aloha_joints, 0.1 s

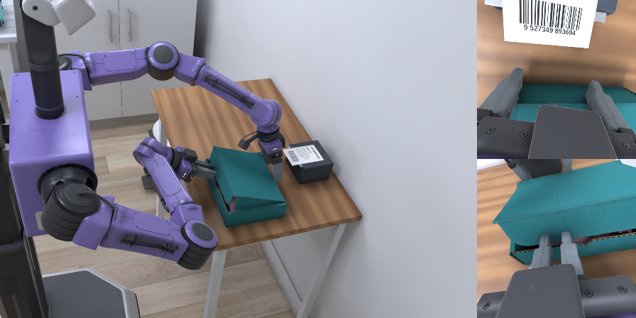R joints 66 16 85 117 -133 -124 138, 469 41 81, 87 1 -49, 2 -100 0, 16. L joints 98 7 57 49 -41 -66 52, 680 47 50, 20 -20 -96, -3 -98 20, 90. Torso joints 675. Base. Camera 94 -995 1151, 30 68 -67, 95 -29 13
[1.716, 0.122, 1.002, 0.863, -0.716, -1.147, 0.904, 0.96, 1.147, 0.271, 1.491, 2.036, -2.321, -2.172, 2.412, 0.17, 0.675, 0.000, 0.000, 0.000]

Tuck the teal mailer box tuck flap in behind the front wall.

[1.717, 0.123, 1.002, 0.867, -0.714, -1.148, 0.908, 0.96, 1.148, 0.281, 1.576, 2.021, -2.149, -2.135, 2.340, 0.17, 0.675, 0.000, 0.000, 0.000]
